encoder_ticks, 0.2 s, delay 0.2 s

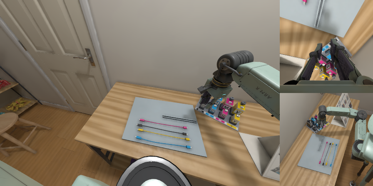R joints 80 105 -75 108 -79 97 -87, 666 -206 137, 11 -10 -99, 89 45 6, 22. Torso joints 588. Base. Head 19 43. Camera 234 27 523, 69 24 -68, 33 -95 0
2962,3245,1198,3272,1150,3147,1058,22,588,0,0,2048,2264,2536

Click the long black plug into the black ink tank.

3039,3240,1210,3405,1217,3141,1305,22,588,0,0,2048,2264,2536
